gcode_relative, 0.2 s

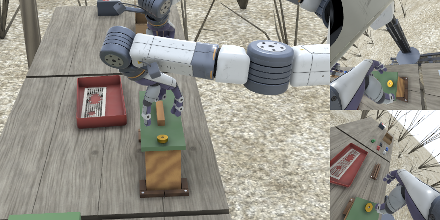R 610 -186 253, 0 1 -100, -17 -98 -1, 70, tips 15 4 124, 24 89 125, 6 90 125, -10 40 66, -21 39 59. L 615 178 239, 0 -1 -100, 82 57 0, 70, tips 15 -4 124, 24 -89 126, 6 -90 125, -10 -40 66, -21 -39 60. Base. Camera 679 1350 850, -5 -89 -45, -100 7 -1

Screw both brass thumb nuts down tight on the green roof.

T1 G91 G1 X0.3 Y-14.8 Z14.4 A0.1 B0.0 C9.8 S70.0
T2 G91 G1 X-0.1 Y19.0 Z21.7 A0.0 B0.1 C0.3 S69.9
